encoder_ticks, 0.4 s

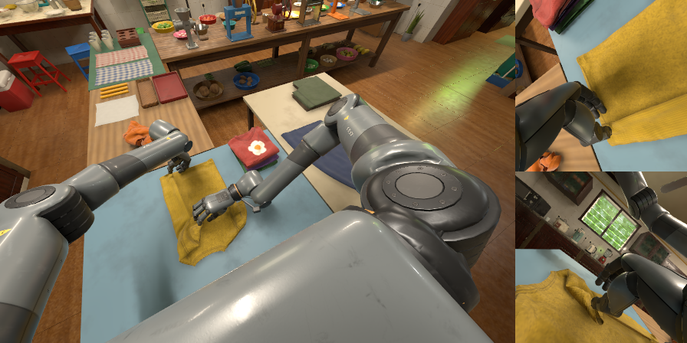R joints 62 49 -116 107 52 32 -1, 376 45 72, 0 64 -77, 0 77 64, 23, tips 17 27 123, 25 67 125, 6 67 125, -14 67 121. L joints 69 21 -86 56 70 -65 -21, 651 95 64, 0 65 -76, -31 73 61, 25, tips 17 -26 123, 25 -68 124, 6 -68 124, -14 -68 121. Torso joints 706. Base. Camera 114 -33 688, 49 -25 -83, -46 -89 0
2751,2610,731,3263,2634,2411,2038,23,17,27,123,25,67,125,6,67,125,-14,67,121,2836,2284,1074,2687,2840,1313,1814,25,17,-26,123,25,-68,124,6,-68,124,-14,-68,121,706,0,0,2048

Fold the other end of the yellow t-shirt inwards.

2797,2664,710,3322,2633,2413,2051,30,17,23,124,25,70,125,6,70,125,-14,70,121,2867,2314,1067,2751,2860,1289,1846,30,17,-24,123,25,-70,124,6,-70,124,-14,-70,121,705,0,0,2048
